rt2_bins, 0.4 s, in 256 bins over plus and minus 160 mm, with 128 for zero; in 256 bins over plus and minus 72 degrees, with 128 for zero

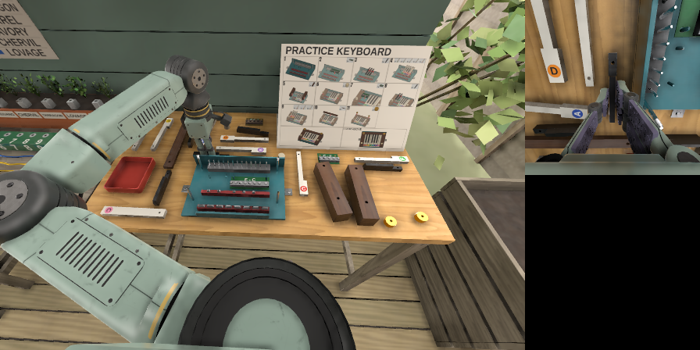R 689 190 26, 0 1 -100, -100 1 0, 12. Base. Camera 231 3 496, 62 2 -78, 4 -100 0

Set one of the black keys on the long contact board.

0 128 128 133 128 128 128 254 128 128 128
